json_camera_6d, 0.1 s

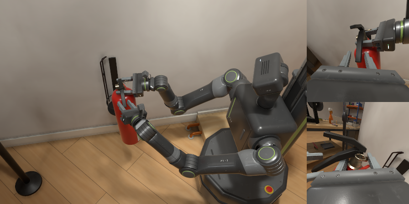R -170 -77 1318, -99 6 9, -2 -91 41, 58. L -138 8 1268, -52 -57 64, 83 -15 54, 42. Camera 1697, 1 -65 -76
{"right": {"position": [-0.170, -0.077, 1.318], "rotation": [-0.111, -0.409, -0.906, -0.020, -0.910, 0.413], "gripper": 0.058}, "left": {"position": [-0.138, 0.008, 1.268], "rotation": [0.207, -0.811, -0.547, 0.830, -0.151, 0.538], "gripper": 0.042}}

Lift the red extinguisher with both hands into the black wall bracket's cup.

{"right": {"position": [-0.166, -0.087, 1.302], "rotation": [-0.098, -0.443, -0.891, -0.022, -0.894, 0.447], "gripper": 0.048}, "left": {"position": [-0.136, 0.007, 1.268], "rotation": [0.210, -0.811, -0.546, 0.828, -0.150, 0.540], "gripper": 0.042}}
